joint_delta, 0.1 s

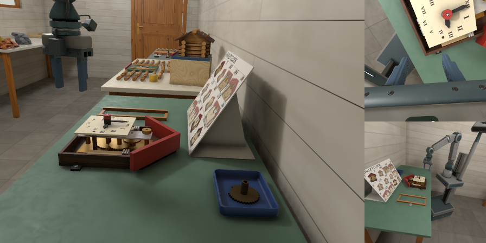R joints -42 10 -38 117 8 55 133, 454 54 1021, 0 0 -100, 73 -68 0, 60. Torso joints 496. Base. Camera 414 -680 1186, 41 84 -35, 91 -42 5

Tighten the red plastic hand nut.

done
